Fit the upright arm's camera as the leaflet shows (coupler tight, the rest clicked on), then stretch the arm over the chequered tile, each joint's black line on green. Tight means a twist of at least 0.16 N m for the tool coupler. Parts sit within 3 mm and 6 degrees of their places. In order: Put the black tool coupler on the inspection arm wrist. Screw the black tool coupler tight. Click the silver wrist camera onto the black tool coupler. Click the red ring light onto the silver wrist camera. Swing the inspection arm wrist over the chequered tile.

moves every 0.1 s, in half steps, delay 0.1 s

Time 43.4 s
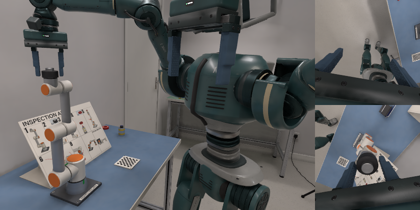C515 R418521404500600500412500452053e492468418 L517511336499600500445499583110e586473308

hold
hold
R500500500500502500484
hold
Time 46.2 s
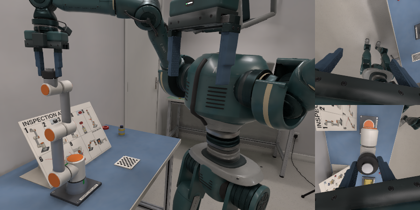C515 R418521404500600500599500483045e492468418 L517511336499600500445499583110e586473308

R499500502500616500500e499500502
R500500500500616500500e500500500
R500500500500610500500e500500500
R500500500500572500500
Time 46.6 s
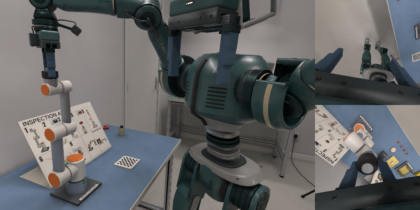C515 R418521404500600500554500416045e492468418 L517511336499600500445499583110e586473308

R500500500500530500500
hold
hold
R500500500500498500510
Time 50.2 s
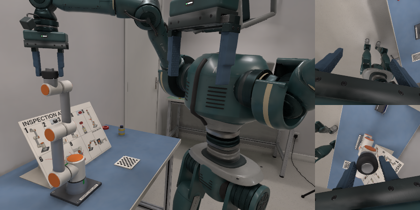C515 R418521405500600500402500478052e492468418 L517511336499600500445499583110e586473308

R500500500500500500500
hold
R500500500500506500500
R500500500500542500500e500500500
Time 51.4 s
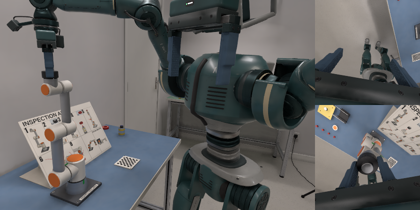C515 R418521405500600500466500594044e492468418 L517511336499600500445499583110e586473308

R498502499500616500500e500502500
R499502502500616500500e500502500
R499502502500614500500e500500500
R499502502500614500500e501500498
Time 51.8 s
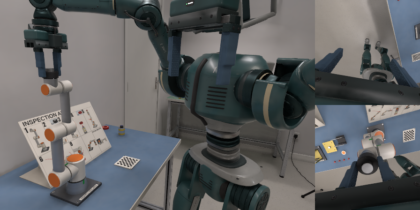C515 R418521404500600500547500588044e492468418 L517511336499600501445499583110e586473308

R499502502500614500500e501500498
R499502502500614500500e500500500
R499502502500616500500e500500500
R499502502500616500500e500500500
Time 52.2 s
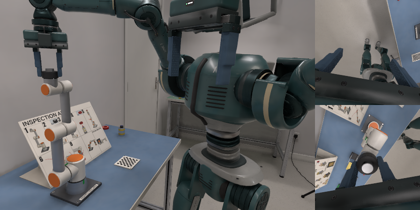C515 R418521404500600500597500525044e492468418 L517511336499600500445499583110e586473308

R499502502500614500500e500502500
R499502502500614500500e500502500
R499502502500616500500e502500501
R499502502500616500500e503500499
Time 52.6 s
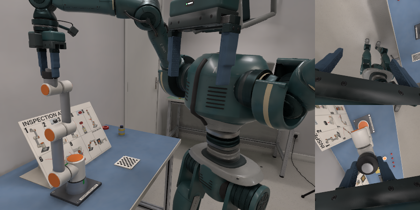C515 R418521404500600500583500445044e492468418 L517511336499600501445499583110e586473308

R499502502500610500500e502498501
R500502500500572500500
R500502500500528500500
hold
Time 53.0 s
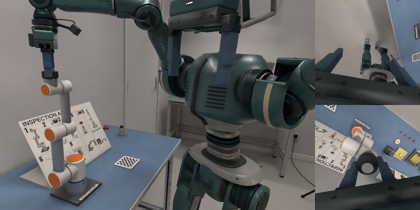C515 R418521404500600500534500406044e492468418 L517511336499600500445499583110e586473308

hold
R500502500500500500510
R500502500500500500509
hold
hold
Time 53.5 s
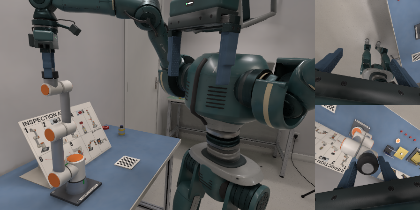C515 R418521405500600500533500406053e492468417 L517511336499600500445499583110e586473308

R500498500500478500500
R500498500500434500500
R500500500500400500500
R500500500500388500500e501502498
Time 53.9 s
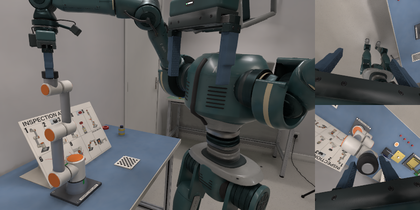C515 R418521404500600500552500415053e492468418 L517511336499600500445499583110e586473308

R500500500500386500500
R500500500502386501500e501502498
R500500500500386500500
R500500500500386500500e501502498
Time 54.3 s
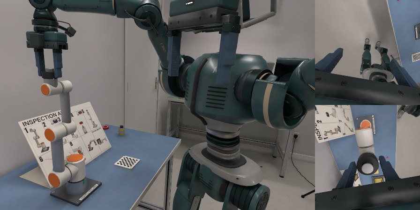C515 R418521405500600500598500480053e492468418 L517511336499600500445499583110e586473308

R500500500500386500500
R500500500500386500500e500502496
R500500500500384500500
R500500500502384501500e501502498
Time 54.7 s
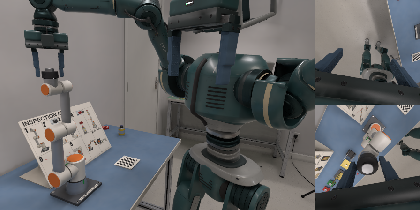C515 R418521405500600499581500559053e492468418 L517511336499600500445499583110e586473308

R500500500502386501500
R500500500501386498500e498502499
R500500500501386498500
R500502500500386500500e501502498
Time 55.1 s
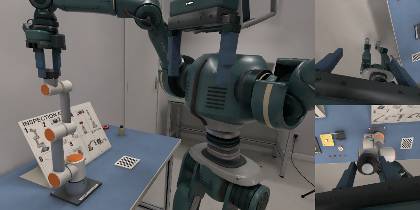C515 R418521405500600500510500599053e492468418 L517511336499600500445499583110e586473308

R500500500500386500500
R500500500502386501500e499502497
R500498500500386500500e502502496
R500500500500386500500e501504494
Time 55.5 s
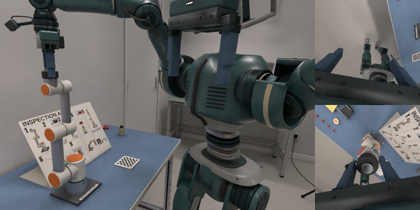C515 R418521405500600500433500574053e492468418 L517511336499600500445499583110e586473308

R500500500500384500500
R500500500502384501500e500500500
R500500500502386501500e501502498
R500502500500386500500e501502498
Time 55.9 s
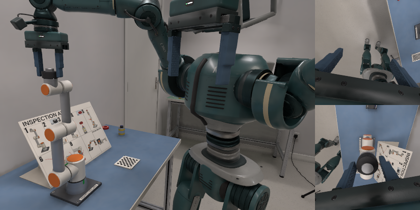C515 R418521405500600500400500500053e492468418 L517511336499600500445499583110e586473308

R500500500500406500500
R500500500500450500500
hold
R500500500
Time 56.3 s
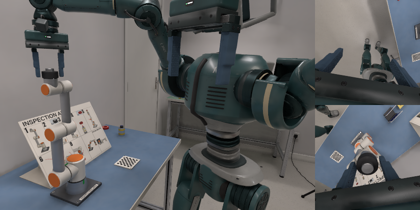C515 R418521405500600500419500441053e492468418 L517511336499600500445499583110e586473308

hold
R500500500500500500484
hold
R500500500
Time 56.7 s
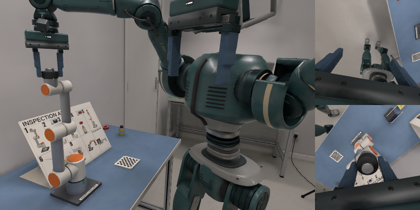C515 R418521405500600500420500440046e492468418 L517511336499600500445499583110e586473308

hold
R500500500500522500500
R500500500500566500500e500504496
R500500500500600500500e500500500
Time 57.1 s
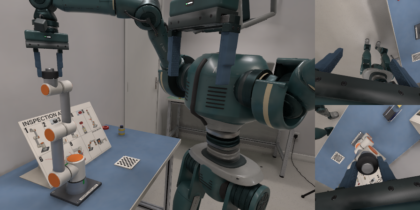C515 R418521405500600500413500450045e492468418 L517511336499600500445499583110e586473308

R500500500500612500500e499498502
R500500500500614500500e500500500
R500500500500614500500e500500500
R500500500500614500500e498502499
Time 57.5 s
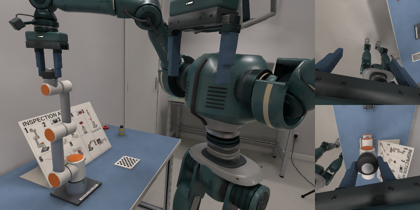C515 R418521405500600500404500529045e492468418 L517511336499600500445499583110e586473308

R500500500500614500500e499500502
R500500500500614500500e500500500
R500500500500616500500e500500500
R500500500500616500500e500500500
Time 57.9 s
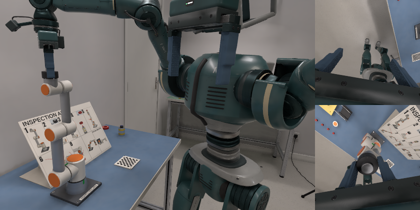C515 R418521405500600500457500590045e492468418 L517511336499600500445499583110e586473308

R500500500500614500500e500500500
R500500500500614500500e500500500
R500500500499614502500e500500500
R500500500499614502500e500500500
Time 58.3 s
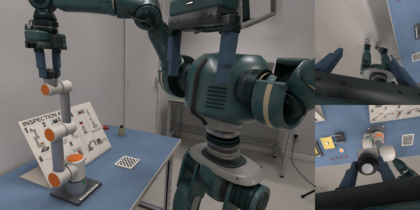C515 R418521404500600500538500593045e492468418 L517511336499600500445499583110e586473308

R500500500500614500500e500500500
R499500502500616500500e499498502
R499500502499616502500e500498500
R499500502499596502500
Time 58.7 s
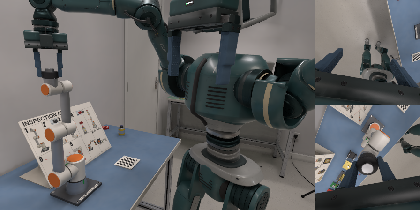C515 R418521404500600500594500535045e492468418 L517511336499600500445499583110e586473308

R500500500500552500500e501502498
R499500497500518500500
R499500497500506500504
hold
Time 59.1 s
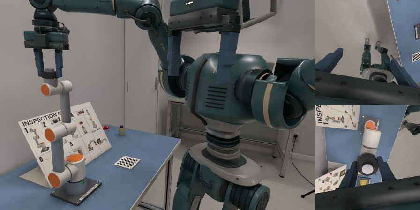C515 R418521405500600500600500503044e492468418 L517511336499600500445499583110e586473308

hold
hold
R498500499498502499520
hold
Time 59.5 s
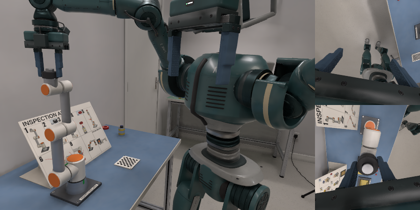C515 R418521405500600500600500503049e492468418 L517511336499600500445499583110e586473308

R500502500500500500500
hold
R502486501
R500456500
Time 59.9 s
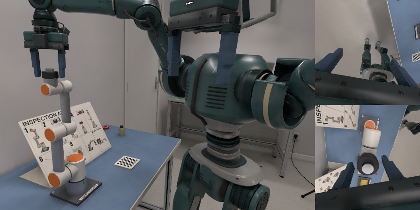C515 R418521404500600500600500503064e492468418 L517511336499600500445499583110e586473308

R504442521e502494505
R511456559e515484511
R516476588e522472519
R516490601e524468524
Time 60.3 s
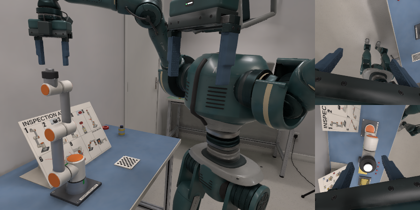C515 R419512412500600500600500503064e493466419 L517511336499600501445499583110e586473308

R515498594e518474523
R513502574e512484516
R509502548e507494505
R506500522e503500499
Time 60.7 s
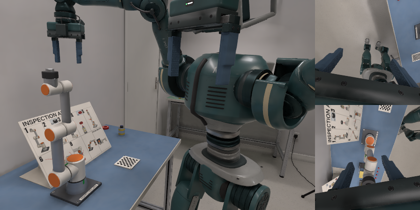C515 R422511430500600499600500503064e497461424 L517511336499600500445499583110e586473308

hold
hold
hold
B497498501
